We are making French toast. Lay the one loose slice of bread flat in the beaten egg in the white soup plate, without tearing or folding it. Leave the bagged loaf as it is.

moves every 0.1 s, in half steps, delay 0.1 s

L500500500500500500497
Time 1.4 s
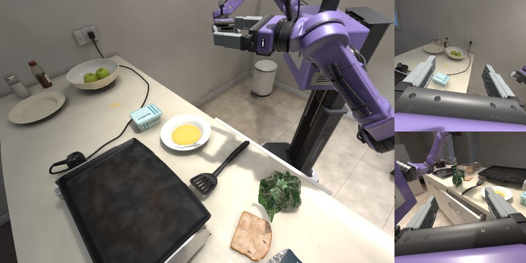C546 R530590490507507400400494493094e591551585 L514547383419507559559495581094e616603339

L500512489496496495500
L501532472490488484493
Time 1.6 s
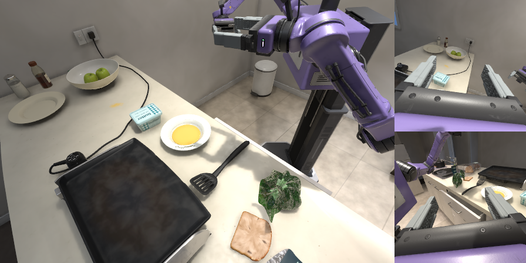C546 R530590490507507400400494493094e591551585 L514548383419507559559495581091e616603339

L502558451483480470500
L500582430477472459494
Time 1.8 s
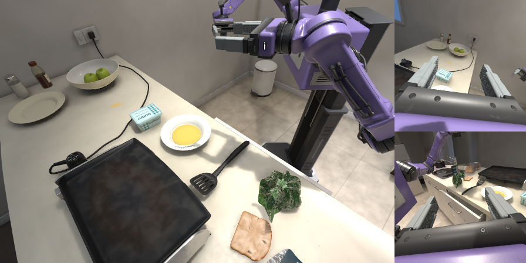C546 R530590490507507400400494493094e591551585 L514551380418514555555495584084e617604339

L501598415472466452500
L504604409469464448493
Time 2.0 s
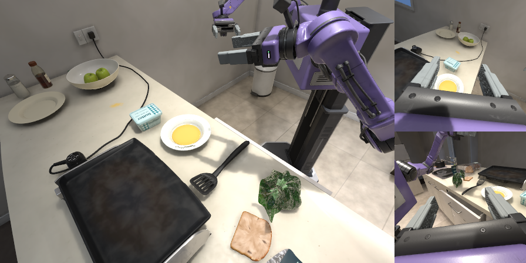C546 R530590490507507400400494493094e591551585 L514559373416529545546495589078e618603339

L507604406468462446500
L509604406468462446494
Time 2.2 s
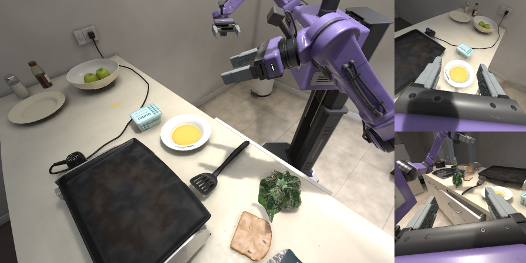C546 R530590490507507400400494493094e591551585 L515569365418547532535497594071e619602339

L511604405468462446500
L511604407468462446493
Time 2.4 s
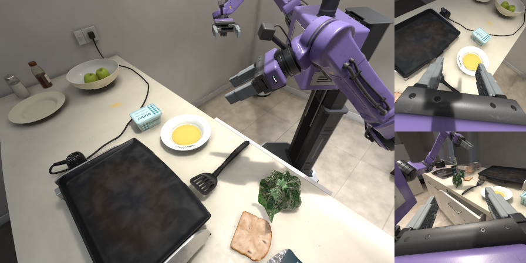C546 R530590490507507400400494493094e591551585 L516579356424563517523502597065e620601339

L513602406468462446500
L516600407468462446494
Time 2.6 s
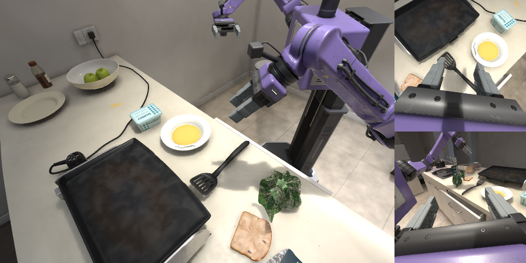C546 R530590490507507400400494493094e591551585 L517588347435576501512508599058e619598339

L516598407466462446500
L518596407466462446493
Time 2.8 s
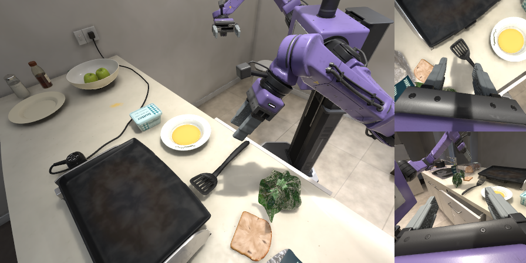C546 R530590490507507400400494493094e591551585 L518598338450585486502517599052e617596339

L518594409468462446500
L519592410468464446495
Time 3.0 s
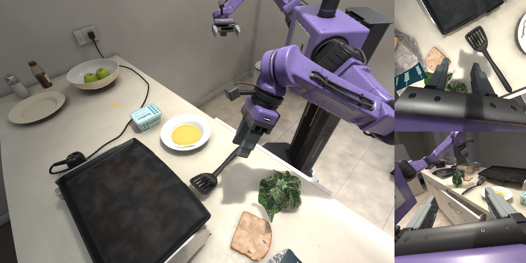C546 R530590490507507400400494493094e591551585 L520607330467590472494527596045e614593338

L517590422472466451500
L516588433478470457500
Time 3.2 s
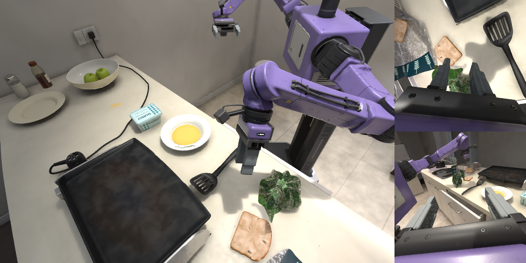C546 R530590490507507400400494493094e591551585 L522615321487591461489538592040e610591339

L512586449494480470500
L508586463514492486495
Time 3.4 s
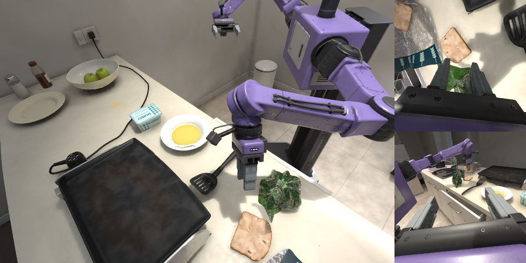C546 R530590490507507400400494493094e591551585 L523623315503589455485545588040e605590339

L504588475530498500500
L504588482536500506500
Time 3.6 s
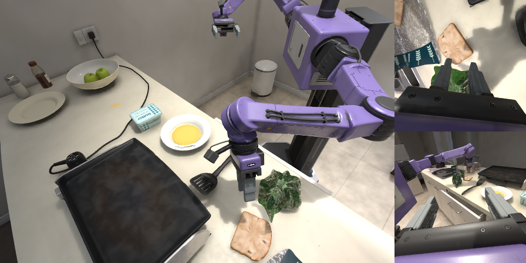C546 R529590490507507400400494493094e591551585 L524631312507592461485540590035e603590339

L502580487534500507500
L499566492528500507500
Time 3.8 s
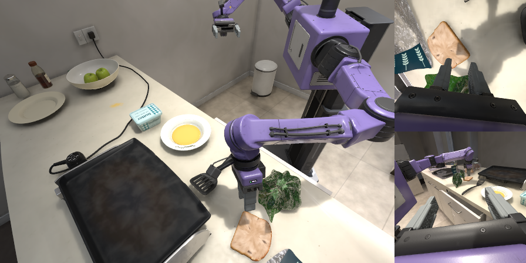C546 R530590490507507400400494493094e591551585 L524640310506596472484529594035e604590339

L499542496519500506500
L500520500510500503497
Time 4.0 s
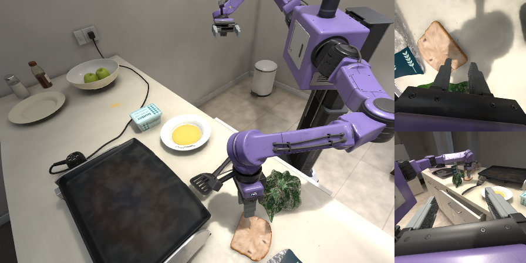C546 R530590490507507400400494493094e591551585 L524646310504598480483521596035e604591339

L500504500503500501497
hold
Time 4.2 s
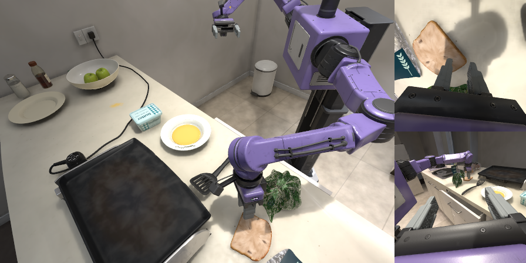C546 R530590490507507400400494493094e591551585 L524647310503598482483518597032e604591339

hold
hold
hold
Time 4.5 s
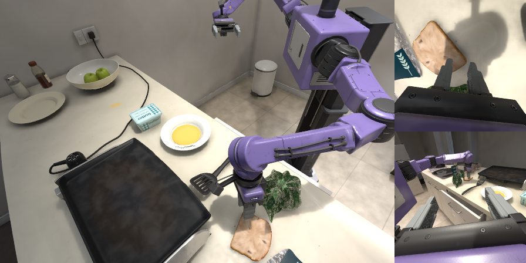C546 R530590490507507400400494493094e591551585 L524647310503598482483518597032e604591339

L501500502
L501504502
L499510503500502500500
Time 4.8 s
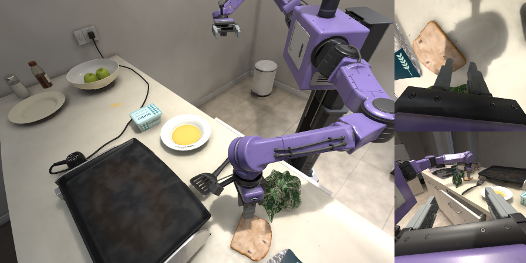C546 R530590490507507400400494493094e591551585 L524647310503598482483518597032e604591339

L499512503
L498514505
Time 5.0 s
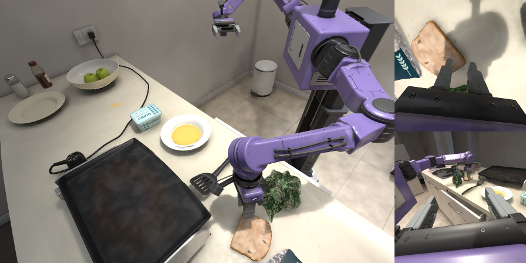C546 R530590490507507400400494493094e591551585 L524648310503598482484518597032e604591339

L498512505
L499512504
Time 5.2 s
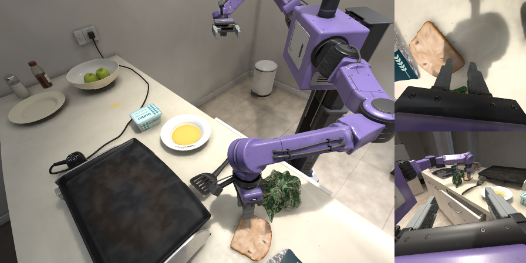C546 R530590490507507400400494493094e591551585 L524650310503598482484518597032e604591339

L499512503500502500500
L499512503
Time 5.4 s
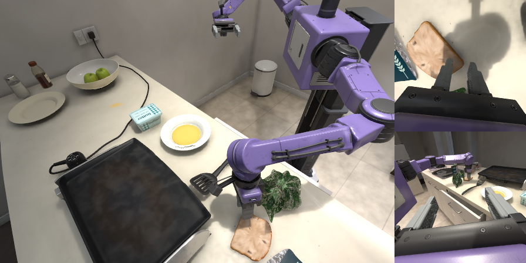C546 R530590490507507400400494493094e591551585 L524651311503598482484518597032e603591339

L499512503
L499512503
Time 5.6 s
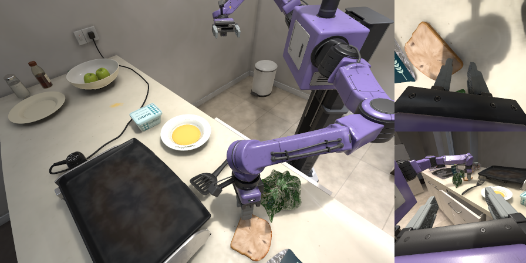C546 R530590490507507400400494493094e591551585 L523652311503598482485518597032e603591339

L501514502
L500514500
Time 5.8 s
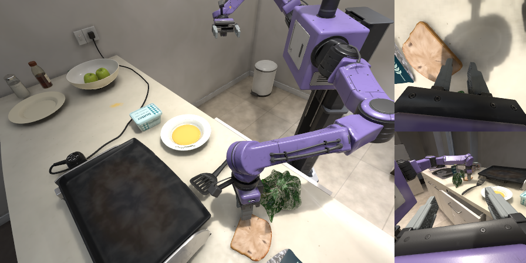C546 R530590490507507400400494493094e591551585 L523653311503598482485518597032e603591339

L500512500
L500512500
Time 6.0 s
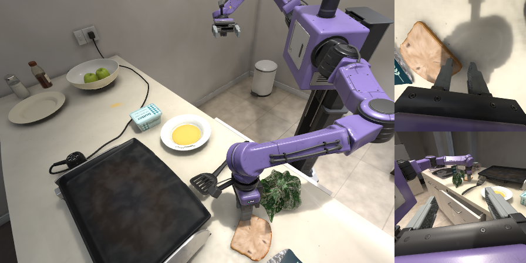C546 R530590490507507400400494493094e591551585 L523654311503598482485518597032e603592339

L500512500
L500514500
